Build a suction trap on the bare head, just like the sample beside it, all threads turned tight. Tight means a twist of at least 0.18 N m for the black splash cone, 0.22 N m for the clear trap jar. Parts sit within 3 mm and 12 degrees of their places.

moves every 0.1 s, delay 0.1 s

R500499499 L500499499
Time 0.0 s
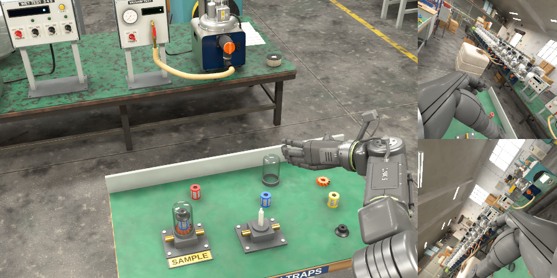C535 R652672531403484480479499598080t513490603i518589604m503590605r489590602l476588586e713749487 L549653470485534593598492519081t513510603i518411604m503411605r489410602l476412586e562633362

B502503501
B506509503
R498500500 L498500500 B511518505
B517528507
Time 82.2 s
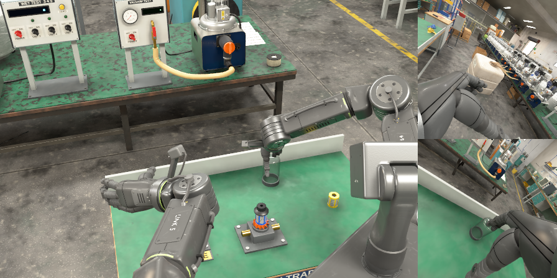C535 R536720539500600498501502600080t513491604i520588605m505589606r492534553l482533549e607650503 L455653440472534590594492533081t513510603i518411604m503411605r489410602l476412586e483633335

R513521564501481500500i500503499e520551517
R511525552502486501500e510544513
R509524538502491501500e504534509
R506517521e501521505
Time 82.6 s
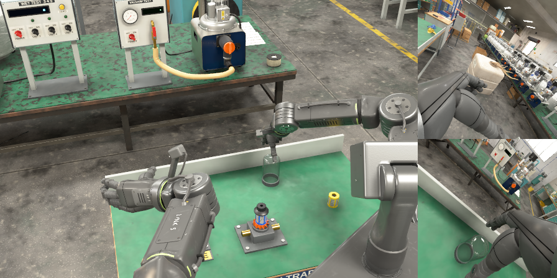C535 R541727562501600498475502597080t513490603i520587605m505590606r492534555l482533550e616669510 L455653440472534590594492533081t513510603i518411604m503411605r489410602l476412586e483633335

R503509509
hold
hold
R500499499
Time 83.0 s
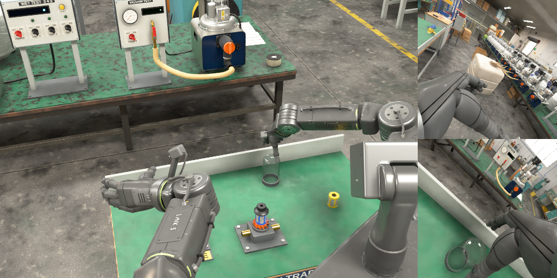C535 R542731566500600500473500596080t513490603i520588605m505590606r492534555l482533550e616672510 L455653440472534590594492533081t513510603i518411604m503411605r489410602l476412586e483633335

hold
hold
hold
R499499498
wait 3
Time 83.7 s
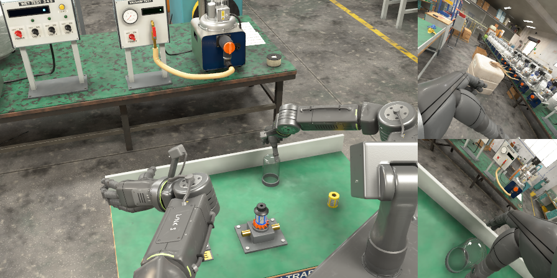C535 R542731566500600500473500596080t513490603i520588605m505590606r492534555l482533550e616672510 L455653440472534590594492533081t513510603i518411604m503411605r489410602l476412586e483633335

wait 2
Ri499501500r500499504l500499501
Ri498501500m499500500r499501521l501497511
Rr497522542l499508532
Rm498500500r498549541l496536539
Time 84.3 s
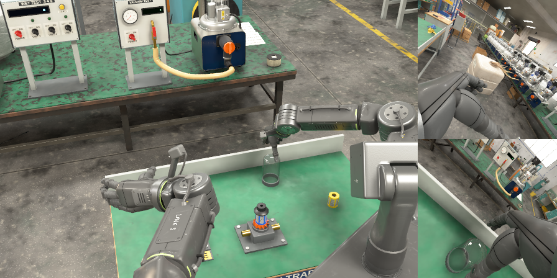C535 R542731566500600500473500596080t513490603i519589604m505590606r491532569l483530557e616672510 L455653440472534590594492533081t513510603i518411604m503411605r489410602l476412586e483633335

Rr499550524l493555523
Rr500531506l495543505
Rr500514499l499521496
Rr500508499l500507497
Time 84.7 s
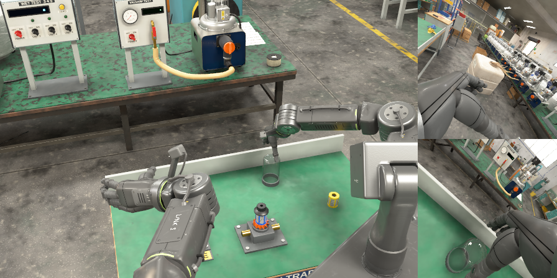C535 R542731566500600500473500596080t513490603i518587605m503590606r490583603l476582589e616672510 L455653440472534590594492533081t513510603i518411604m503411605r489410602l476412586e483633335

R501504498t500504501i499495500m500495499r500499499l501500500
R501513498i499495500r500497499l500498501
R501523499t500505501i500497500m500496500
R501529499t500505501i500504499m500500501r500499500
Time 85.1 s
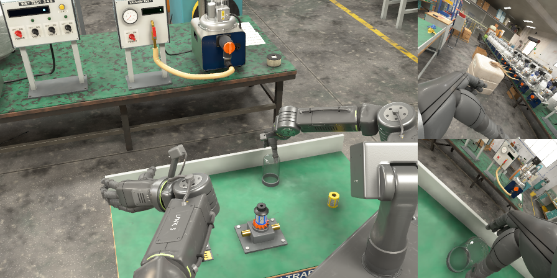C535 R542733566500600500473500596077t513493604i517580607m503585605r490584602l477582589e616672510 L455653440472534590594492533081t513510603i518411604m503411605r489410602l476412586e483633335

R500529499t500514502i500501500m500497501r500499500
R500526499500499500500t500501500i500502499m500497500
R500519499t500506501m500498500
Rt500515500i500495501m500496500
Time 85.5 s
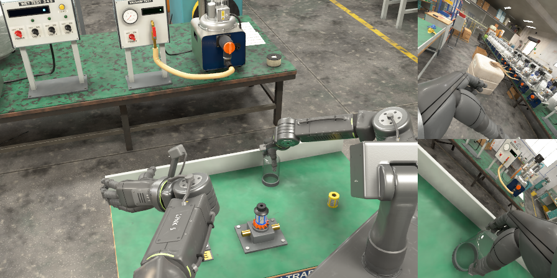C535 R542743566500600500473500596068t513501606i517581607m503583606r490583602l477582589e614676511 L455653440472534589594492533081t513510603i518411604m503411605r489410602l476412586e483633335

Rt500495499i500503499m500500499
R500500499t500501500i500504499m500498500r500497500l500499501
Rt500505500i500501500m500498500
Rt500494499i500504498m500501500r500501500l500501499
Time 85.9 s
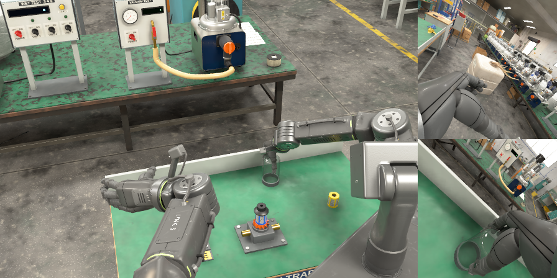C535 R542745566500600500472500596064t513503606i517579607m503581605r490581602l477581589e614677511 L455653440472534590594492533081t513510603i518411604m503411605r489410602l476412586e483633335

Rt500494498i500506498m500498500r500497500l500499500
Rt500492499i500500498m500492500r500492500l500494502
R501499500t500496499i501496498m500488500r500488500l500488503
Rm500488500r500488500l500489502
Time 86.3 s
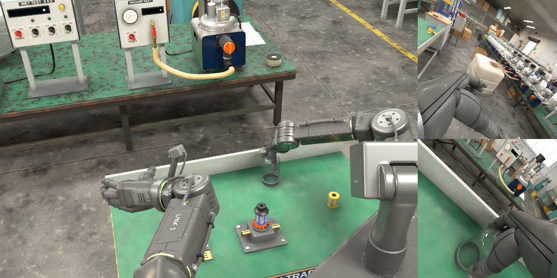C535 R542745566500600500472500596066t513499605i517579607m503575605r490576602l477577590e614678511 L455653440472534590594492533081t513510603i518411604m503411605r489410602l476412586e483633335

Ri500492499m500490500r500490500
R500499498i500488500m500501500r500495500l500495500
R500497497t500504501i500498501m500500499r500499500l500499500
R499493492500499500500t500513501i500498500m500498499
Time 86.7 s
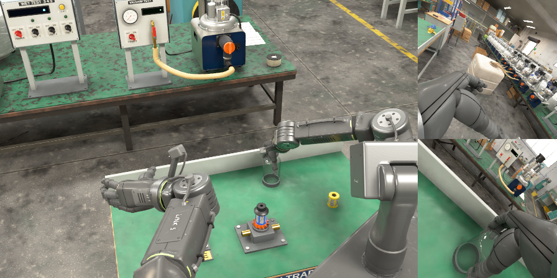C535 R542745566500600500472500596058t513497604i518568605m503568606r490565602l477567592e614678511 L455653440472534590594492533081t513510603i518411604m503411605r489410602l476412586e483633335

R498486485500497500500t501522500i500495499m500493499r500499500l500499500
R496474473500493500500t501521499i500492499m500492499
R495463462500489500500i500492499m501489498r500497500l500498500
R493457453500483500500t499517498i499491499m501488497l500498500
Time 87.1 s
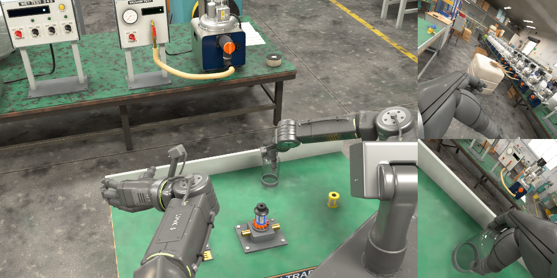C535 R540738559500600500466500594050t514505605i518568605m503569605r489565602l477566592e618675511 L455653440472534590594492533081t513510603i518411604m503411605r489410602l476412586e483633335

R493456449500478500500
R492457448500473500500i499493499m500489498r500497499
R492458447500470500500t499519499
R492458447499467500500e516488494
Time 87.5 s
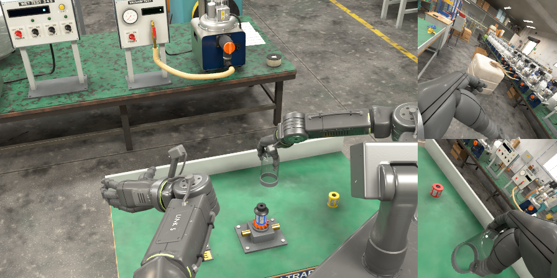C535 R537723542500600500441500580050t513504605i517566605m503567605r489563602l477564592e625671508 L455653440472534590594492533081t513510603i518411604m503411605r489410602l476412586e483633335

R492458446499466500500e512487494
R492461445499466500500
R491465443500466500500
R491477440500469500500
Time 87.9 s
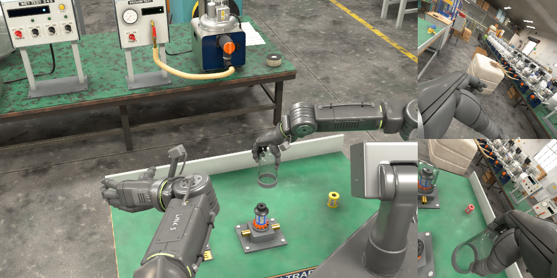C535 R533710524500600500414500551050t513504605i517566605m502567605r489563602l477564592e629667506 L455653440472534590594492533081t513510603i518411604m503411605r489410602l476412586e483633335

R491491439499472500500
R492504447499480500500
R494510459499487500500t498519499i500494500m501490498
R497509475499493500500
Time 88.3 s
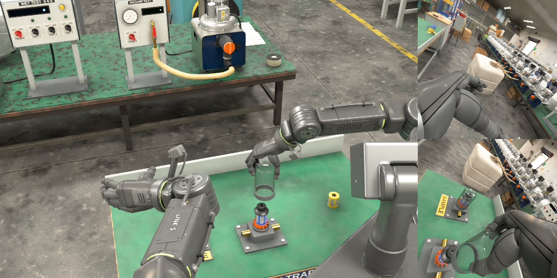C535 R530709507500600501404500529050t513504605i517566605m502567605r489563602l477564592e628667507 L455653440472534590594492533081t513510603i518411604m503411605r489410602l476412586e483633335

R499505488
hold
hold
hold
hold
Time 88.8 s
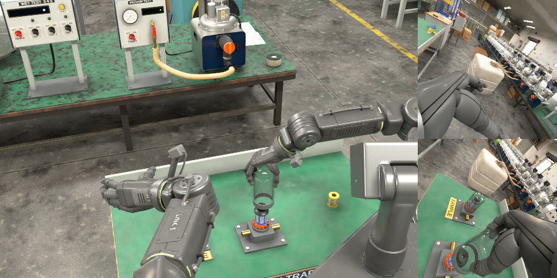C535 R529711503500600500403500524050t512504605i517566605m503567605r489564602l477564592e627667507 L455653440472534590594492533081t513510603i518411604m503411605r489410602l476412586e483633335

R499501498501500501500e498496499
R498504497502500502500
R498511497502500502500
R499520498
R500530499
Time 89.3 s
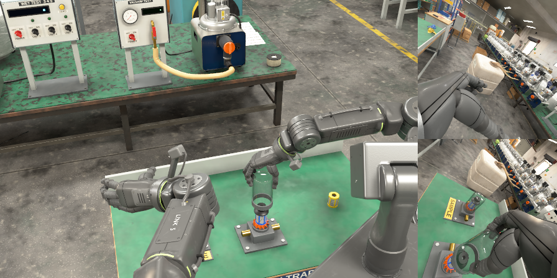C535 R528713502498600501403498524050t512504605i517566605m503567605r489564602l477564592e626667507 L455653440472534590594492533081t513510603i518411604m503411605r489410602l476412586e483633335

R501536500
R501538499
R501536499
R501528498
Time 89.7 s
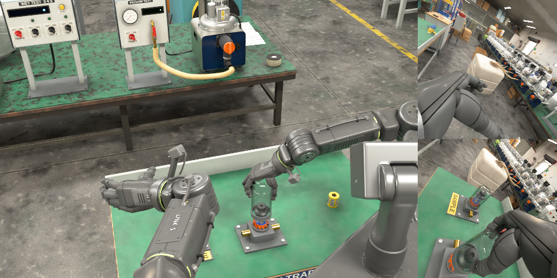C535 R528725503498600502403498524050t512504605i517566605m503567605r489564602l477564592e625672509 L455653440472534590594492533081t513510603i518411604m503411605r489410602l476412586e483633335

R501520499
R501512499
R501507499e499501501
R501504499e498498500
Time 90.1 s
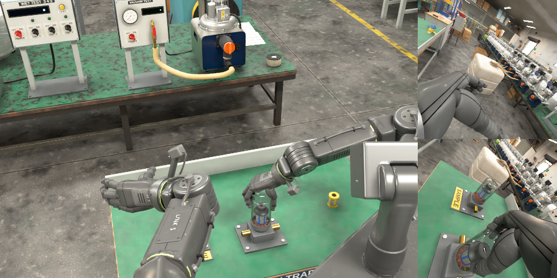C535 R528733503498600501403498524050t512504605i517566605m503567605r489564602l477564592e625674509 L455653440472534590594492533081t513510603i518411604m503411605r489410602l476412586e483633335

hold
hold
hold
hold
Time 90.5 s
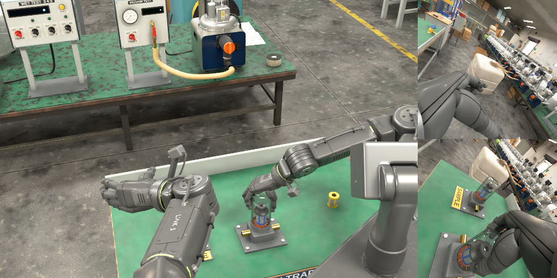C535 R528733502498600502403498524050t512504605i517566605m503567605r489564602l477564592e624674509 L455653440472534590594492533081t513510603i518411604m503411605r489410602l476412586e483633335

R500500500501508500500t499526497i500490499m501487497
R500500500501518500500t499528496i500489498r501497500
R499500501500535500500t500530495i500488498m501485496l500498500
R499500502500551500500t501530495
